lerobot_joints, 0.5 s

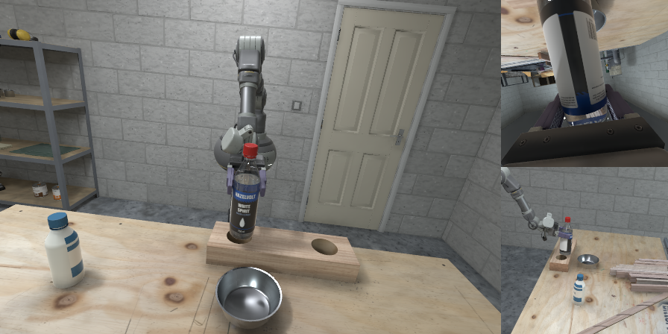R joints 47 55 6 98 -5 -47 -2, 570 -476 226, 76 -60 -27, 62 79 0, 70. Torso joints 317. Camera 986 -848 484, -70 63 -34, 64 76 9
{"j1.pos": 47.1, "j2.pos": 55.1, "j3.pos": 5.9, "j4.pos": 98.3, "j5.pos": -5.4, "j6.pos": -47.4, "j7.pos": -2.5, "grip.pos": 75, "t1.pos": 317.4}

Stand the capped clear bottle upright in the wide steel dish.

{"j1.pos": 43.0, "j2.pos": 67.4, "j3.pos": 4.8, "j4.pos": 67.8, "j5.pos": -1.0, "j6.pos": -29.9, "j7.pos": -3.5, "grip.pos": 65, "t1.pos": 317.5}
